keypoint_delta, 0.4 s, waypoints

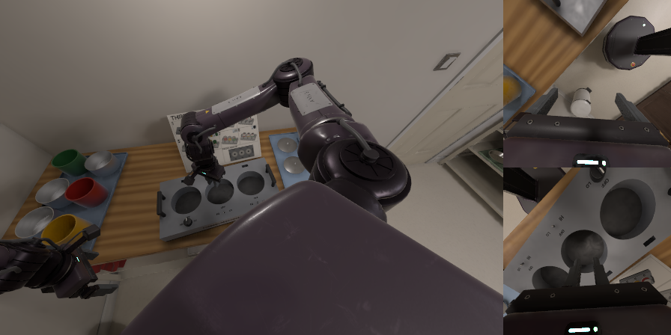R -156 602 341, -1 100 0, -92 -1 39, 22. L -413 546 27, 1 100 1, 76 0 -64, 110. Base. Head -49 55. Camera 761, 0 82 57, 100 0 0

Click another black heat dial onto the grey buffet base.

R590500565485500482517500519 L500500500 B500500500
